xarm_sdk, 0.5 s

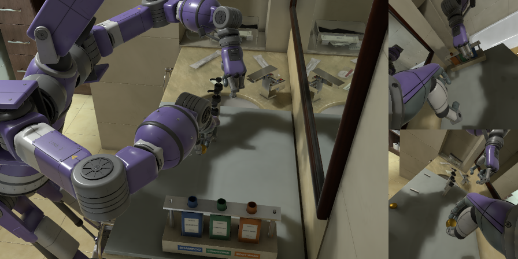R 462 -1 220, 0 0 -100, 23 97 0, 18, tips 15 30 124, 23 63 125, 6 63 125, -10 42 56. L 519 204 277, 0 0 -100, -35 94 1, 32, tips 16 -15 109, 16 -79 109, 6 -44 74, -10 -40 66. Base. Camera 570 -843 921, -12 79 -60, 99 15 0
right.set_servo_cartesian([462.3, -0.7, 219.8, -180.0, -0.2, 167.0])
right.set_gripper_position(161)
right.move_thumb(15.2, 29.9, 124.3)
right.move_index(23.5, 62.7, 125.0)
right.move_middle(6.4, 63.3, 125.4)
right.move_ring(-9.9, 42.4, 56.4)
left.set_servo_cartesian([518.9, 204.1, 276.8, 179.7, -0.1, -159.8])
left.set_gripper_position(283)
left.move_thumb(15.8, -14.6, 108.6)
left.move_index(15.6, -79.4, 108.9)
left.move_middle(6.2, -43.7, 74.5)
left.move_ring(-10.0, -40.1, 66.0)
base.move(0.0, 0.0, 0.0)

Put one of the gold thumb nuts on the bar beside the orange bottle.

right.set_servo_cartesian([564.5, -78.5, 220.1, -179.8, 0.2, 151.1])
right.set_gripper_position(28)
right.move_thumb(16.4, 42.4, 120.8)
right.move_index(22.5, 56.7, 123.5)
right.move_middle(6.1, 57.0, 123.2)
right.move_ring(-9.9, 42.4, 56.3)
left.set_servo_cartesian([518.8, 204.2, 277.0, 179.6, -0.1, -159.8])
left.set_gripper_position(285)
left.move_thumb(15.7, -14.5, 108.7)
left.move_index(15.4, -79.3, 108.6)
left.move_middle(6.1, -43.7, 74.4)
left.move_ring(-10.0, -40.1, 65.3)
